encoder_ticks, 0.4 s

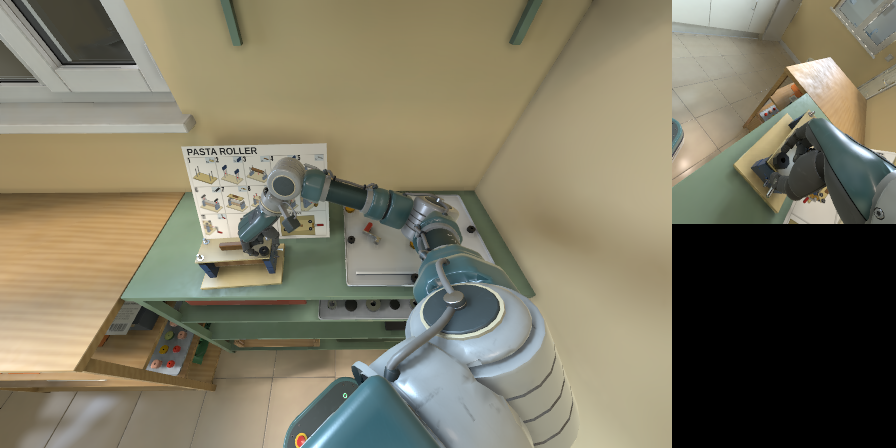R joints 43 49 -43 110 79 -75 -25, 483 -111 124, -1 -4 -100, 33 94 -4, 19, tips 15 24 124, 15 72 126, 6 43 71, -10 39 62, -21 39 57. Torso joints 723. Base. Head -39 50. Camera 112 -53 620, 50 -40 -77, -63 -78 0
2542,2602,1553,3300,2945,1197,1762,19,15,24,124,15,72,126,6,43,71,-10,39,62,-21,39,57,723,0,0,2048,1605,2618

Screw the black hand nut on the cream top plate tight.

2656,2487,1496,3080,3152,939,1220,9,15,29,124,15,65,126,6,43,74,-10,40,66,-21,39,59,723,0,0,2049,1605,2618
